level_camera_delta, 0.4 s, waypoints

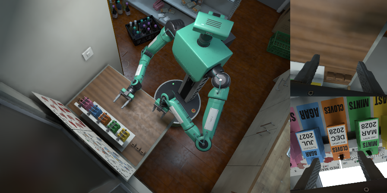R -186 1271 433, -63 0 -78, 78 0 -63, 70. L 110 1296 368, -27 91 -33, 77 0 -63, 70. Base. Camera 1441, 1 93 36, 100 -1 0

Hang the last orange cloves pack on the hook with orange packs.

R510500512500500500500 L500500500 B500500500
